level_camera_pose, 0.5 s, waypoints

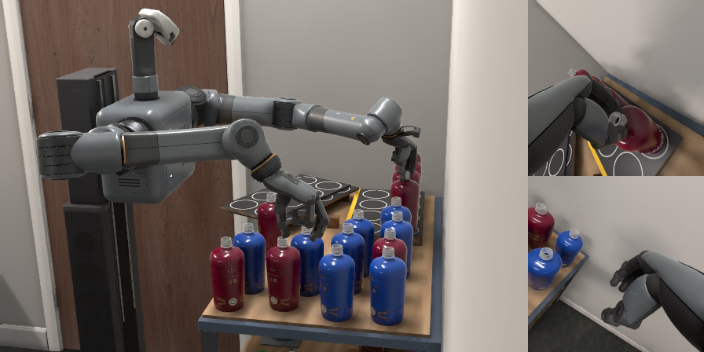R 56 527 1338, 0 100 0, 98 0 -21, 40, tips 17 18 124, 26 75 125, 6 75 124, -13 40 67. L 382 600 1938, 0 100 0, -55 0 -83, 16, tips 17 -30 123, 25 -64 124, 6 -61 124, -13 -42 57. Base. Camera 803, -1 29 96, 100 3 0
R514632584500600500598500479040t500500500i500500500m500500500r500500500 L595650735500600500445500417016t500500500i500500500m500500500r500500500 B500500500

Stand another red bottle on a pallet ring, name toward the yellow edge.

R514632585500600500598500479040r500500501 L595650735500600500444500417018t500501500i500499500m500498500r500501501
